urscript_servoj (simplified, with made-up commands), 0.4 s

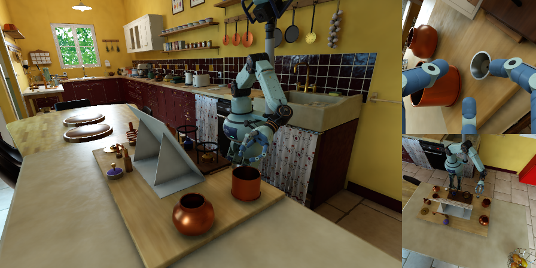R joints -64 54 78 -89 55 -55, 470 554 100, 88 2 -47, -47 -2 -88, 51, tips 0 -34 147, 29 17 147, -29 17 147. Torso joints 308. Base. Camera 1039 1125 477, -50 -80 -34, -84 54 -4
servoj([-1.1215, 0.9427, 1.3567, -1.5584, 0.9630, -0.9518])
rq_move(163)
set_thumb([0.000, -0.034, 0.147])
set_index([0.029, 0.017, 0.147])
set_middle([-0.029, 0.017, 0.147])
set_torso([0.308])
set_base([0.000, 0.000, 0.0000])

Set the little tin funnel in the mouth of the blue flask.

servoj([-1.1163, 0.9513, 1.3469, -1.5603, 0.9587, -0.9535])
set_index([0.029, 0.017, 0.146])
